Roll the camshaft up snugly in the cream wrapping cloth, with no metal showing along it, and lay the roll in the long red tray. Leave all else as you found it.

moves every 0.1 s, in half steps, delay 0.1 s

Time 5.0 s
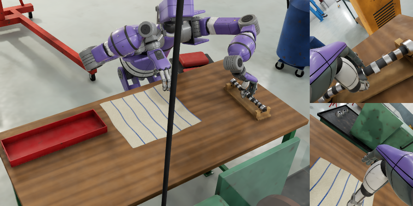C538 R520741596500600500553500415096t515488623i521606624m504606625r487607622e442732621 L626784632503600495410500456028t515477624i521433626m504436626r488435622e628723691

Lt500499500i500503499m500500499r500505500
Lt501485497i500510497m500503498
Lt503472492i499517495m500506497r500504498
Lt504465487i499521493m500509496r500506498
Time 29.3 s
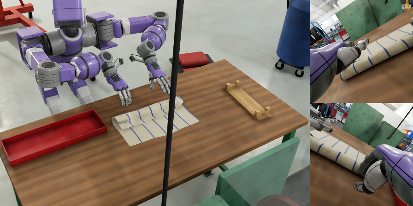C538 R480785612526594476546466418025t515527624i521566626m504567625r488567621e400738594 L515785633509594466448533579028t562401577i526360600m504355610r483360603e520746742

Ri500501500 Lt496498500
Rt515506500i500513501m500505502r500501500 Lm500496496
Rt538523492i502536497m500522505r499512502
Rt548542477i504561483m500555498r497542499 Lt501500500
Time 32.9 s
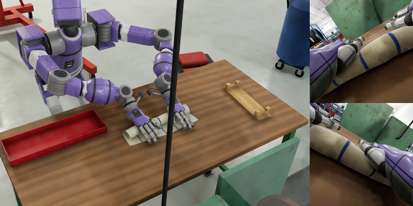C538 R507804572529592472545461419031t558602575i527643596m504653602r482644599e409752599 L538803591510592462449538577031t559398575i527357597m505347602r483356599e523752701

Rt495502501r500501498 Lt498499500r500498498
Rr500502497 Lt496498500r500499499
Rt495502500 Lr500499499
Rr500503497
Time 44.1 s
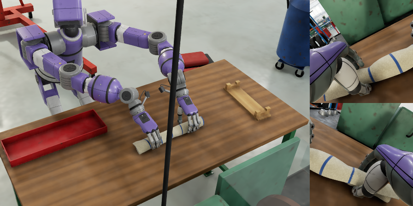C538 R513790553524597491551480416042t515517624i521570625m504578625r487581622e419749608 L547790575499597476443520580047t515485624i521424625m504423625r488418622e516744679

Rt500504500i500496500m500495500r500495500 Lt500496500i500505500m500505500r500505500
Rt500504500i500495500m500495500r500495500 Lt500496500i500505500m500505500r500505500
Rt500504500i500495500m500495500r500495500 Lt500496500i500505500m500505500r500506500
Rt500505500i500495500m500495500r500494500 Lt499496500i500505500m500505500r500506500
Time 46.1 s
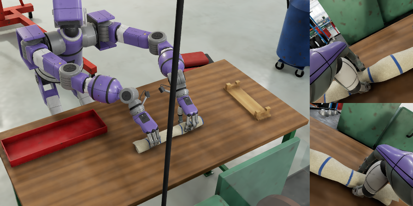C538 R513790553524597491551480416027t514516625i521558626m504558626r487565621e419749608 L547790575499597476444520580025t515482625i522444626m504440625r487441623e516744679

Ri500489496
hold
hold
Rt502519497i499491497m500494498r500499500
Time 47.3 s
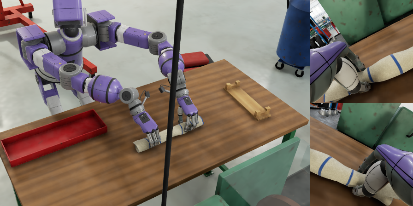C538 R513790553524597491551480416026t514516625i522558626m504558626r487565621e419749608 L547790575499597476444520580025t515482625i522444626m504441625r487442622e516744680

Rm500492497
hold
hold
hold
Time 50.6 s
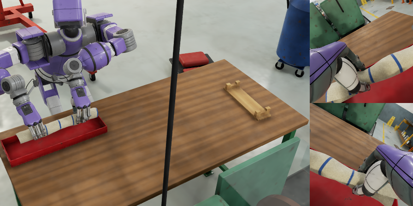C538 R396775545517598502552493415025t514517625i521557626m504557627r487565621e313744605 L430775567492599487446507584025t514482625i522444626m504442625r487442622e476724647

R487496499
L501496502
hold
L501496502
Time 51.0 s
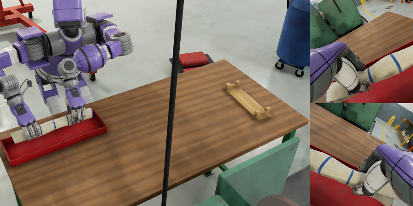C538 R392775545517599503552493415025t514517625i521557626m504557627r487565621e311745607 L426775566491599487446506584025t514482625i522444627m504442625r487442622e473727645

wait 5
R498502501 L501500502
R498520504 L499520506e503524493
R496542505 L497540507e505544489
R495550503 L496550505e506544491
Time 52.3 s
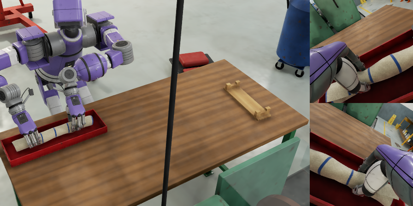C538 R391788545516599503552494415025t514517625i521557626m504557627r487565621e309747608 L425787567491599487446506584025t514482625i522444627m504441625r487442622e475739643

R498504501 L501502502
hold
hold
hold
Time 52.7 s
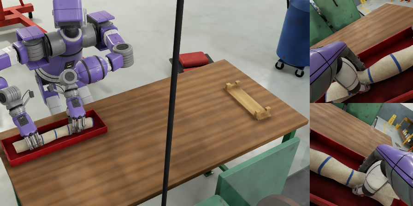C538 R391789545517599503552494415025t514517625i521557626m504557627r487565621e309747609 L426789567491599487446506584025t514482625i522444627m504442625r487442622e475741643

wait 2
R500502500t502523495i499489496m500492496r501499500 L501502502t502477495i498512495r500502499
R500504500t501515497i500499498m500502498r500504500 L501504502t502486498i499501499m500496500r500494500
Rt501502499i500516500m500516499r500512501 Lt501498499i500489499m500486500r500487500
Rt501494499i500517499m501520499r500515500 Lt501506499i500479499m500481500r501483500
Rt500491500i500521499m501516499r500512500 Lt500509500i499480499m500482500r500482499
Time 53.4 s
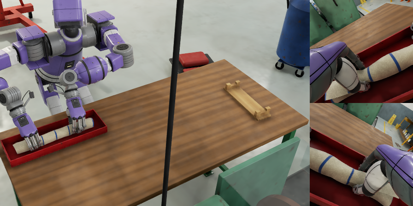C538 R391790545517599503552494415028t515520624i521563626m504564626r487570622e309748608 L426790567491599487446507584027t515479625i522439627m504436625r487436622e475741643

R500496500i500512499m500511499 L500496500t500508500i499485499m500490500r500489499
R500476500t500498500i500506500m500505500r500502500 L497478499t500503500i500494499r500494500
R500450500 L500452500i500499500r500498500
R501424502 L506428506e504458507
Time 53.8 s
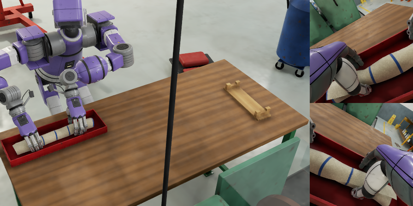C538 R391788545517599503552493415054t515512624i521582625m504581625r487582622e309747608 L426788567491599487446506584055t515488624i521419625m504419625r487419621e475740643

R504406502e505488497 L518414512e512450514
R508402504e517478486 L538416525e534454525
R509406506 L559424537e555458538
R510424508 L567434542e560468542
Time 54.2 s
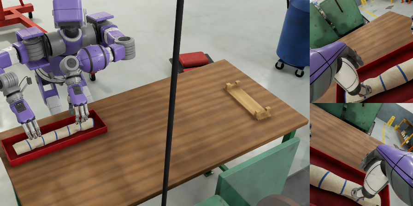C538 R391770546517599503552493415054t515512624i521582626m504582626r487582622e311744607 L430772570491599487446506584055t515488624i521419625m504419625r487418621e479731646

R506448506 L563446540e553480539
R504472502 L547458531e538482532
L532472522
L518484512
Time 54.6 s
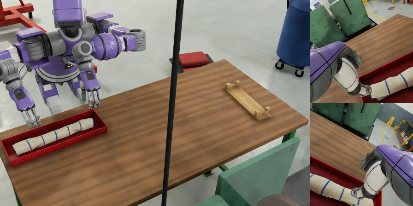C538 R393758547517599503552494415054t515512624i521582626m504582626r487582622e314741604 L442760578491599487446506584055t515488624i521419625m504419625r487418621e490726654

hold
hold
hold
L500500500
R500498500
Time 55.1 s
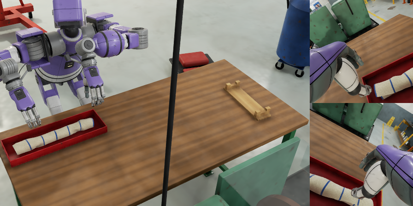C538 R393758547517599503552493415054t515512624i521582626m504582626r487582622e314741604 L444758579491599487446506584055t515488624i521419625m504419625r487418621e492725656

hold
hold
hold
hold
hold
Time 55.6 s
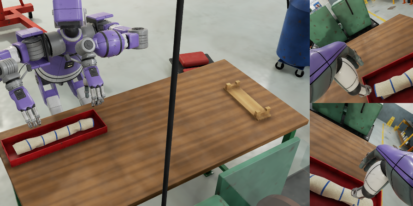C538 R393758547517599503552493415054t515512624i521582626m504582626r487582622e314741604 L445758579491599487446506584055t515488624i521419625m504419625r487418621e492725656

hold
hold
hold
hold
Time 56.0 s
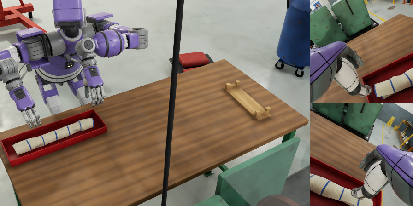C538 R393758547517599503552493415054t515512624i521582626m504582626r487582622e314741604 L445758579491599487446506584055t515488624i521419625m504419625r487418621e492725656

done
